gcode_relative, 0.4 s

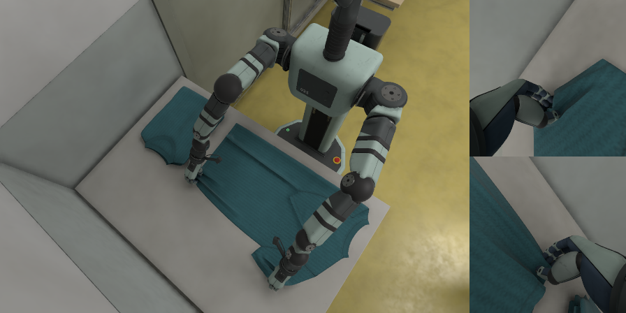R 597 -242 13, 2 1 -100, 100 1 2, 15, tips 13 27 103, 18 55 105, 3 56 105, -11 57 102. L 708 253 13, 1 0 -100, -100 0 -1, 17, tips 13 -26 104, 17 -55 105, 3 -57 104, -10 -57 102. Base. Camera 691 206 1154, -22 -31 -93, -62 78 -11

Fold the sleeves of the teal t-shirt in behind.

T1 G91 G1 X-4.5 Y-0.3 Z0.1 A0.0 B0.0 C0.0 S0.0
T1 M100 (thumb) 2.4 27.5 -10.6
T1 M100 (index) -1.3 -14.8 -4.6
T1 M100 (middle) 0.0 -7.9 -2.3
T1 M100 (ring) 0.0 -5.2 0.0
T2 G91 G1 X-4.1 Y-0.6 Z0.2 A0.0 B0.0 C0.0 S0.0
T2 M100 (thumb) 2.8 -26.9 -9.9
T2 M100 (index) -0.1 14.4 -4.6
T2 M100 (middle) 0.0 6.1 -1.7
T2 M100 (ring) 0.0 4.4 0.0
